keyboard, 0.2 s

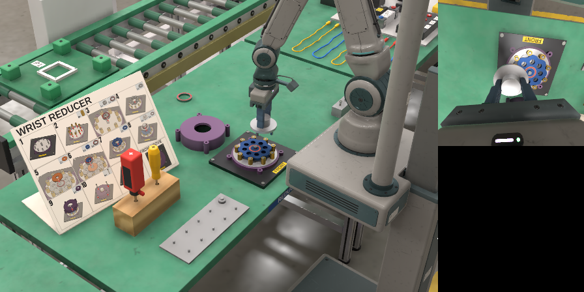R 129 1038 1544, 1 100 0, -44 1 -90, 39. Base. Camera 1152, 0 59 81, 100 0 0

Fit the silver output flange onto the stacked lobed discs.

> a16 f5 s29 x39
